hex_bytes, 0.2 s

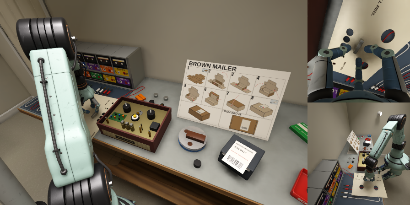R -389 573 642, 0 100 -1, -93 1 38, 36, tips 0 -30 146, 21 12 146, -21 12 146. Base. Camera 1454, -6 65 76, 100 8 0

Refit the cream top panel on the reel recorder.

7FF803804800800800E5480084A7F38048008047FC801804800800800
